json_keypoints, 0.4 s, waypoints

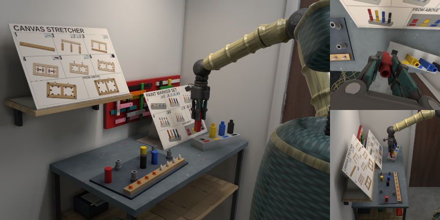R 774 -374 977, -1 0 -100, -9 -100 0, 25. Base. Camera -167 715 1368, 71 -65 -25, -66 -75 5
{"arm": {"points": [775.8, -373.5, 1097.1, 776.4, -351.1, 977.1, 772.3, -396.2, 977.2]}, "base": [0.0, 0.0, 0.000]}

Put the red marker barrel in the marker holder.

{"arm": {"points": [783.7, -416.7, 1071.4, 783.9, -399.3, 951.3, 780.4, -434.6, 951.5]}, "base": [0.1, 0.0, 0.000]}
